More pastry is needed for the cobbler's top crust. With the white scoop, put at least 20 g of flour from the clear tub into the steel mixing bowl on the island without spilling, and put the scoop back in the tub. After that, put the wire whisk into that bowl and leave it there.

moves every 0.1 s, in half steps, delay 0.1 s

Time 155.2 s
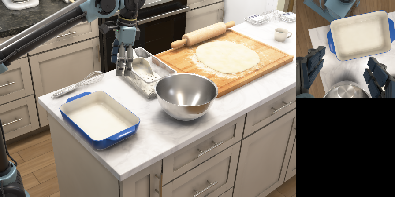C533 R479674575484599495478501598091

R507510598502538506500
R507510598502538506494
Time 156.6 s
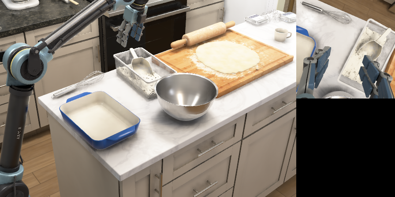C533 R483683652478595520569501572071

R509516602506536502500
R511528602506536502500
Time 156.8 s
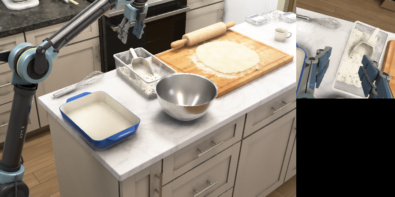C533 R483684662480595524578501562068

R509542598506532502500
R509556592506526502500
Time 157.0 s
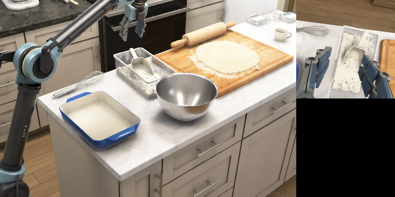C533 R484688673482594528586501552068

R508568578506518500500
R506576564504512500500
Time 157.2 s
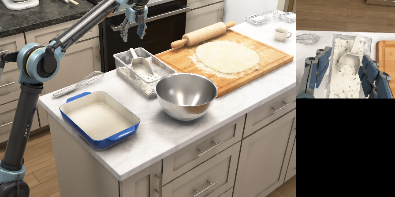C533 R485694683484594530590501544068

R505570546
R503554530
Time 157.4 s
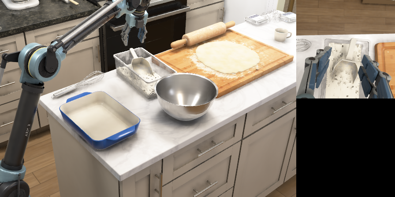C533 R485703690485594532591500541068

R502530514
R502512504
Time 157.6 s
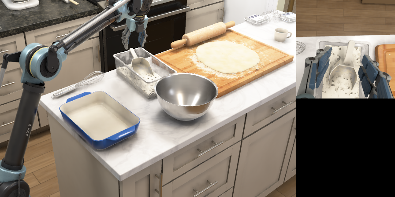C533 R485708692485594532591500541068

hold
hold
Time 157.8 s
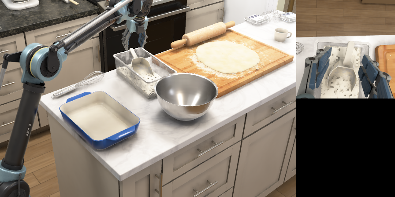C533 R485709693485594532591500541068

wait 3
R500494496
hold
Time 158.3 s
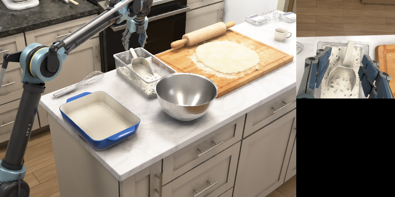C533 R485709693485594532591500541068

R500496496
hold
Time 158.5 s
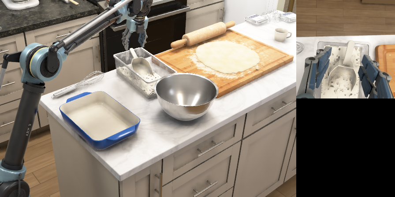C533 R485709693485594532591500541068

hold
R502516510500498500480
R505534522500498500472
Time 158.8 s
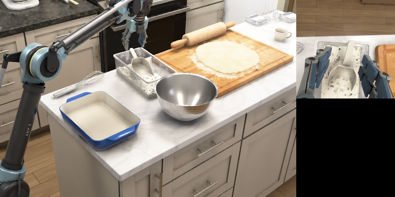C533 R485709693485594532591500541068

R505550522500498500500
R502554512500498500486
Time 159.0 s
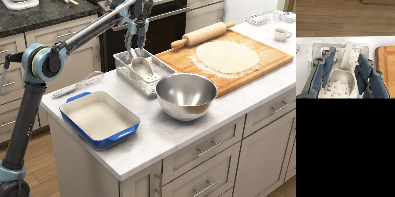C533 R486714696485594532591500542041

R502556504
R500552500
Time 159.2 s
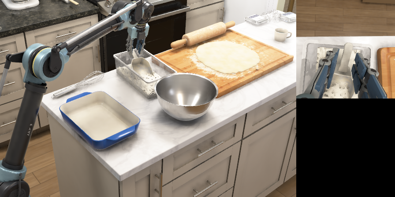C533 R486720697485594532590500543037

R500542494
R502530494
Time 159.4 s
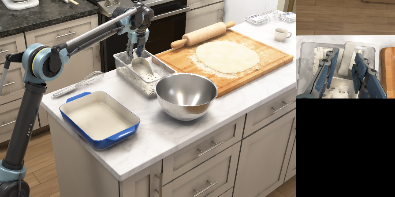C533 R486726697485594532590500543037

R502514494
hold
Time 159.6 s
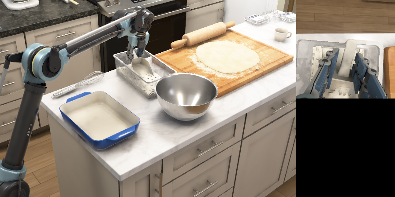C533 R486729697485594532590500543037

hold
R500496498500500500463
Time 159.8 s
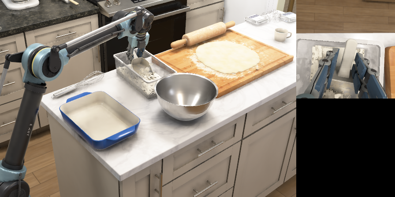C533 R486729696485594532590500543037

hold
hold
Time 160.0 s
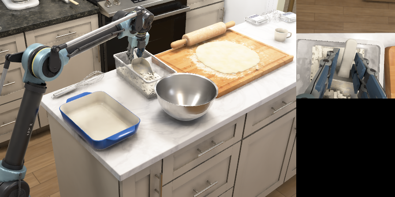C533 R486729697485594532590500543028

hold
hold
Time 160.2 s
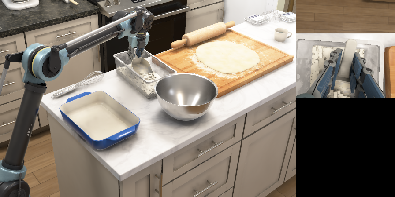C533 R486729697485594532590500543024

hold
hold
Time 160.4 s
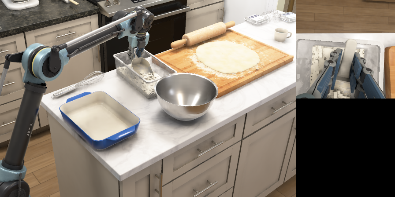C533 R486729697485594532590500543024

hold
hold
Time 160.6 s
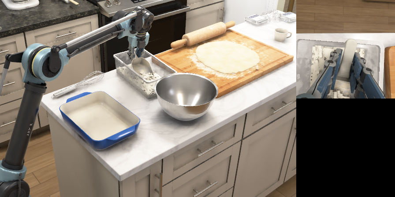C533 R486729697485594532590500543024

R505502482496494498500
R509508466492488494500
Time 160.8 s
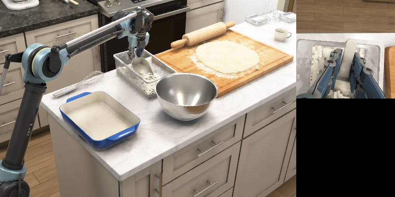C533 R486729696485594531590500543024

R509516460484484491500
R507522462480482489500
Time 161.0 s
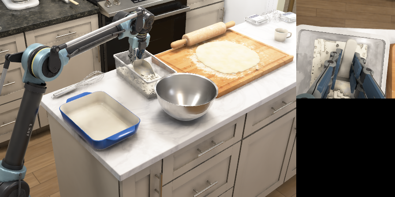C533 R487731692486595527588500548024

R509520464482486491500
R513516464484492491500
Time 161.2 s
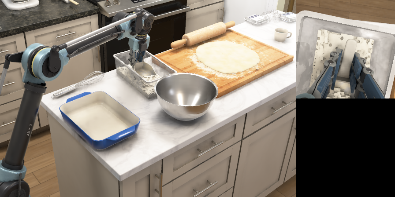C533 R488734689488597519585500553024

R517512467486496490500
R515508472484498491500
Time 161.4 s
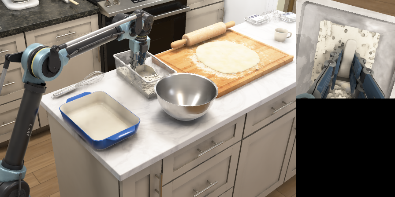C533 R490736685491599514583500555024

R509504482478500487500
R502500494471500481500
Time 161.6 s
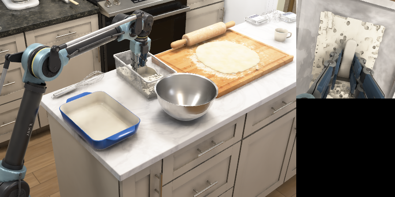C533 R492737682494600508583500556024

R498494502467500479500
R496486506467500479500
